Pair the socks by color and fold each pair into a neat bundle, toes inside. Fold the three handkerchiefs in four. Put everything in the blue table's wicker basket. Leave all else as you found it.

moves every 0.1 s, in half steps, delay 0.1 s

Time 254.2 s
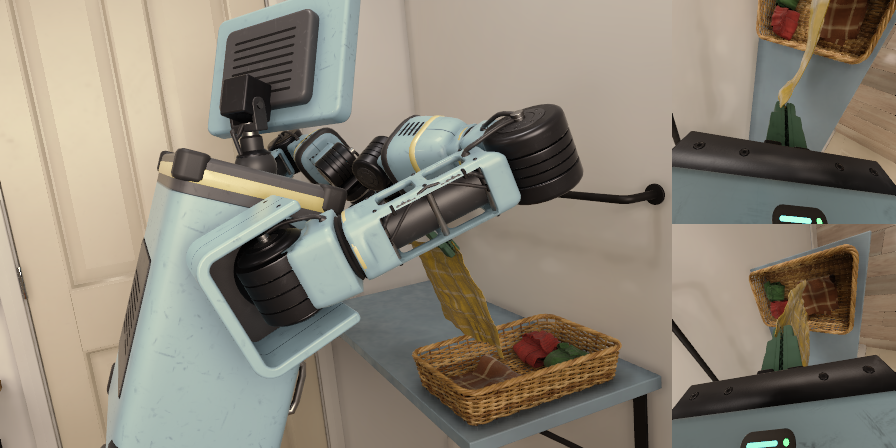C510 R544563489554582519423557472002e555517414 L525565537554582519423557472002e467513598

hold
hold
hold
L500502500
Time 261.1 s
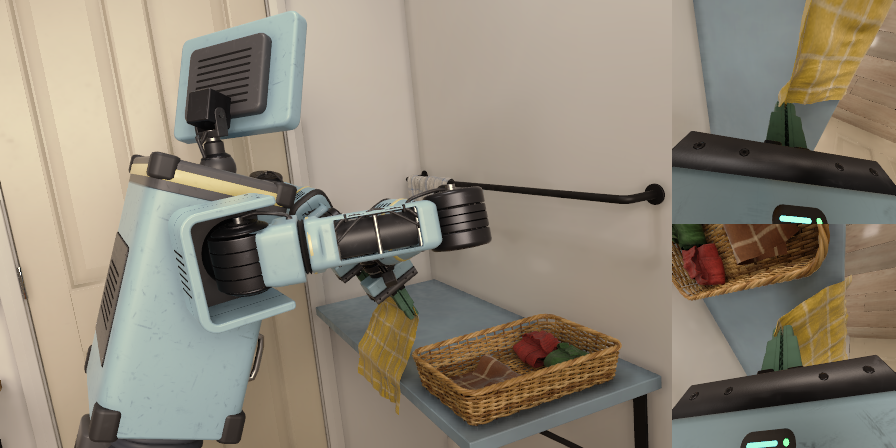C510 R531609537544588516417547470002e541544461 L512610585544588516417547470002e443540634

R557516523504498488500e499508504 L556518521504500488500
R556518521505498490500e499510503 L558516520504500488500
R558516520505500490500 L558514522504500488500
R558516520504500488500 L556516521505500490500
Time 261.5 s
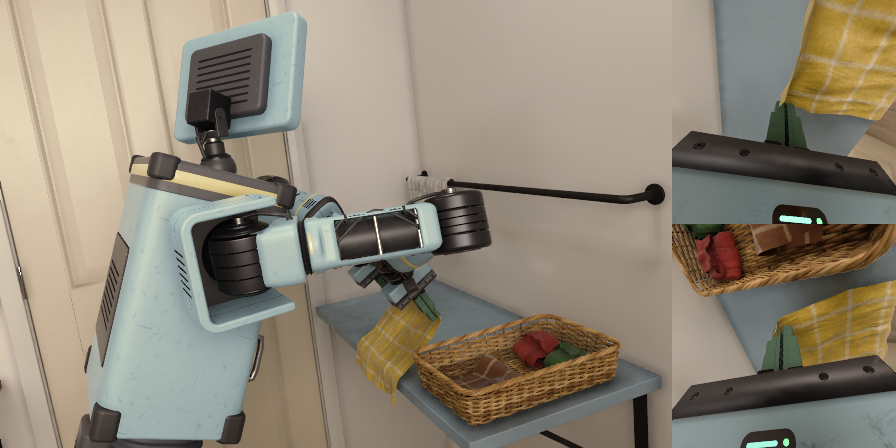C510 R544613541551584519421555471002e540546462 L525614590552584519421555471002e447544632

R556516521504500488500 L556516521503500490500
R553512520505500490500 L553512520502500489500
R548510517504500492500 L546508518503500490500
R536508513502500493500 L536506513504500492500
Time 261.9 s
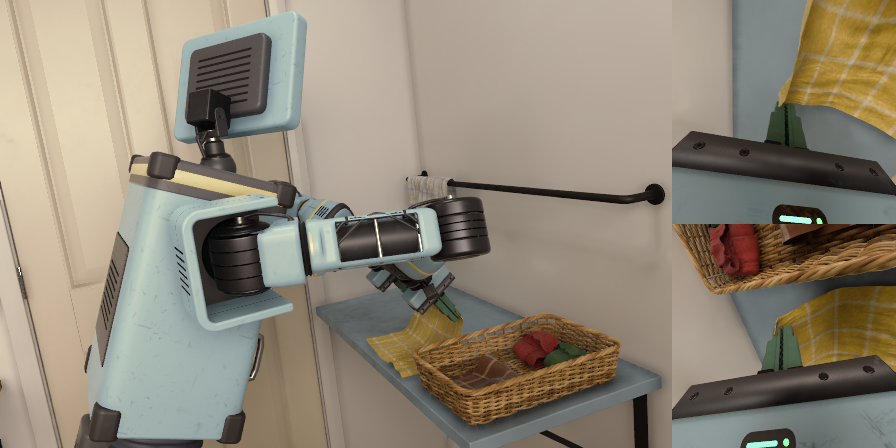C510 R556616546558579521426561473002e540549463 L537617594558579521426561473002e450548630

R525504510502500493500 L526504508502500493500e512502492
R513502506 L512502504
hold
L500500500
